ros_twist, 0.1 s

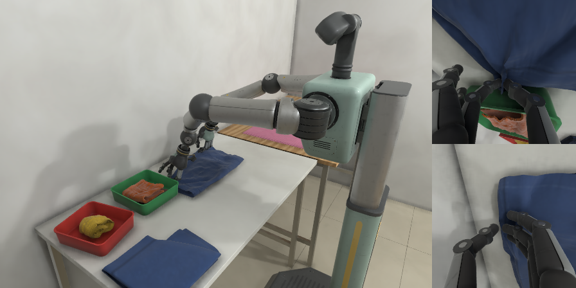R 784 -133 40, 42 0 -91, -91 -1 -42, 5, tips 0 -18 144, 23 15 148, 0 4 143, -23 12 148. L 686 220 32, 30 23 -93, -92 34 -21, 0, tips 0 7 146, 23 -78 145, 0 -10 148, -23 -78 145. Base. Camera -181 1097 764, 52 -75 -41, -82 -57 0

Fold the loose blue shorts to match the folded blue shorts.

right_twist: {linear: {x: 0.000, y: 0.000, z: 0.000}, angular: {x: 0.00, y: 0.00, z: 0.00}}
right_gripper: {position: 0.017}
right_thumb: {thumb_x: 0.000, thumb_y: -0.017, thumb_z: 0.001}
right_index: {index_x: 0.000, index_y: 0.000, index_z: 0.000}
right_middle: {middle_x: 0.000, middle_y: 0.000, middle_z: 0.000}
right_ring: {ring_x: 0.000, ring_y: 0.000, ring_z: 0.000}
left_twist: {linear: {x: 0.000, y: 0.000, z: 0.000}, angular: {x: 0.00, y: 0.00, z: 0.00}}
left_gripper: {position: 0.000}
left_thumb: {thumb_x: 0.000, thumb_y: 0.000, thumb_z: 0.000}
left_index: {index_x: 0.000, index_y: 0.000, index_z: 0.000}
left_middle: {middle_x: 0.000, middle_y: 0.000, middle_z: 0.000}
left_ring: {ring_x: 0.000, ring_y: 0.000, ring_z: 0.000}
cmd_vel: {linear: {x: 0.000, y: 0.000}, angular: {z: 0.00}}
